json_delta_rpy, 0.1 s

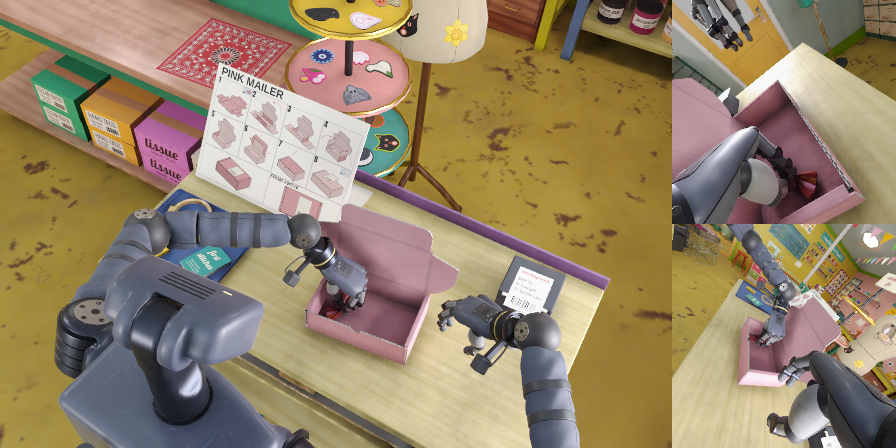R 520 -212 1025, 6 16 -98, 32 93 17, 46, tips 15 17 124, 24 77 125, 6 78 125, -10 40 66, -22 39 59. L 536 50 881, 0 0 -100, -20 98 0, 0, tips 14 -33 125, 24 -46 124, 7 -48 126, -10 -43 56, -22 -42 51. Base. Camera -199 -405 2190, 54 35 -76, 56 -83 1

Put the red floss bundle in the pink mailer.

{"left": {"position": {"x": -0.1, "y": -0.3, "z": 0.8}, "grip": 0.04, "thumb": {"thumb_x": -1.0, "thumb_y": 9.0, "thumb_z": 2.0}, "index": {"index_x": 1.9, "index_y": -11.0, "index_z": 2.0}, "middle": {"middle_x": 1.0, "middle_y": -12.0, "middle_z": 2.0}, "ring": {"ring_x": 0.0, "ring_y": 1.0, "ring_z": 2.0}, "little": {"little_x": 0.4, "little_y": 1.3, "little_z": 4.5}}}
